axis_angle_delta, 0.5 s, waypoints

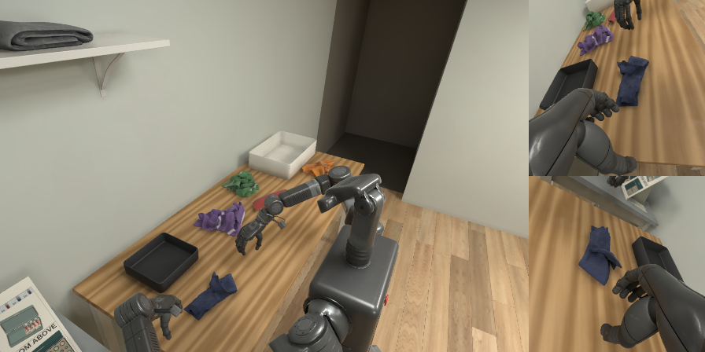R 445 -193 113, 2 3 -100, 51 86 3, 50, tips 15 15 124, 21 79 126, 4 80 125, -13 80 122, -28 82 109. L 459 242 145, -16 -8 -98, -43 90 0, 75, tips 15 -2 124, 21 -92 125, 4 -92 125, -13 -92 122, -27 -90 109. Base. Camera -58 650 1052, 41 -76 -50, -86 -50 5

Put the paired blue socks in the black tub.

right position: 1.7 11.6 -4.7; rotation: 0.46 -0.28 -0.84 5.3; gripper: 4.8; thumb: 0.0 0.1 0.0; index: 0.0 0.0 0.0; middle: 0.0 -0.1 0.0; ring: 0.0 -0.2 0.0; little: 0.0 -0.1 0.0
left position: 0.0 0.0 0.0; rotation: 0.08 -0.94 0.32 0.1; gripper: 7.5; thumb: 0.0 0.0 0.0; index: 0.0 0.0 0.0; middle: 0.0 0.0 0.0; ring: 0.0 0.0 0.0; little: -0.1 -0.3 -0.2
base: 0.0 0.0 0.0
